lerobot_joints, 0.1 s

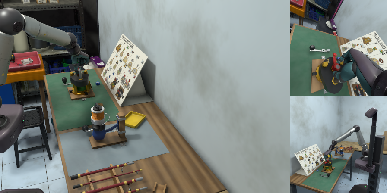R joints -17 25 39 98 0 28 -25, 366 434 142, -1 1 -100, 28 96 1, 16, tips 15 24 124, 16 67 126, 7 45 70, -10 42 62, -22 41 55. Torso joints 575. Base. Camera 639 -1053 794, 5 88 -48, 100 -5 3
{"j1.pos": -17.5, "j2.pos": 24.6, "j3.pos": 38.6, "j4.pos": 98.1, "j5.pos": 0.5, "j6.pos": 27.6, "j7.pos": -25.1, "grip.pos": 17, "thumb_x.pos": 14.8, "thumb_y.pos": 24.4, "thumb_z.pos": 123.9, "index_x.pos": 15.6, "index_y.pos": 67.0, "index_z.pos": 125.6, "middle_x.pos": 6.9, "middle_y.pos": 44.5, "middle_z.pos": 69.6, "ring_x.pos": -9.8, "ring_y.pos": 41.9, "ring_z.pos": 62.0, "little_x.pos": -22.0, "little_y.pos": 40.8, "little_z.pos": 55.4, "t1.pos": 575.1, "forward.pos": 0.0, "left.pos": 0.0, "turn_left.pos": 0.0}

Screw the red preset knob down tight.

{"j1.pos": -17.5, "j2.pos": 24.6, "j3.pos": 38.6, "j4.pos": 98.1, "j5.pos": 0.4, "j6.pos": 27.7, "j7.pos": -25.1, "grip.pos": 14, "thumb_x.pos": 1.8, "thumb_y.pos": 27.4, "thumb_z.pos": 123.9, "index_x.pos": 27.6, "index_y.pos": 64.0, "index_z.pos": 125.6, "middle_x.pos": 6.9, "middle_y.pos": 44.4, "middle_z.pos": 68.7, "ring_x.pos": -9.8, "ring_y.pos": 41.9, "ring_z.pos": 62.2, "little_x.pos": -21.8, "little_y.pos": 40.8, "little_z.pos": 55.4, "t1.pos": 575.1, "forward.pos": 0.0, "left.pos": 0.0, "turn_left.pos": 0.0}
